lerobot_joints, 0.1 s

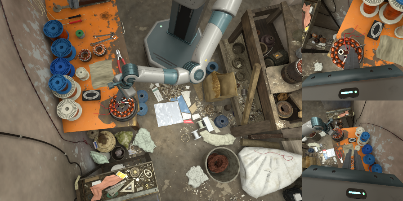R joints 114 58 -70 114 -82 94 -140, 571 -287 1190, 51 20 -83, 34 -94 -2, 10. L joints 64 9 -53 80 -138 92 30, 772 -3 826, 39 -16 -91, -37 -93 0, 0. Torso joints 598. Camera 892 283 1897, -19 -12 -97, -52 85 0
{"right_j1.pos": 114.0, "right_j2.pos": 58.2, "right_j3.pos": -69.9, "right_j4.pos": 114.1, "right_j5.pos": -81.8, "right_j6.pos": 94.2, "right_j7.pos": -140.1, "right_grip.pos": 8, "left_j1.pos": 63.8, "left_j2.pos": 9.0, "left_j3.pos": -52.6, "left_j4.pos": 80.0, "left_j5.pos": -137.8, "left_j6.pos": 92.4, "left_j7.pos": 30.0, "left_grip.pos": 0, "t1.pos": 598.5}

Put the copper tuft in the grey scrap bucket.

{"right_j1.pos": 114.0, "right_j2.pos": 58.3, "right_j3.pos": -69.9, "right_j4.pos": 114.1, "right_j5.pos": -81.8, "right_j6.pos": 94.2, "right_j7.pos": -140.1, "right_grip.pos": 8, "left_j1.pos": 64.1, "left_j2.pos": 9.1, "left_j3.pos": -52.4, "left_j4.pos": 81.2, "left_j5.pos": -137.5, "left_j6.pos": 93.4, "left_j7.pos": 30.7, "left_grip.pos": 0, "t1.pos": 598.5}
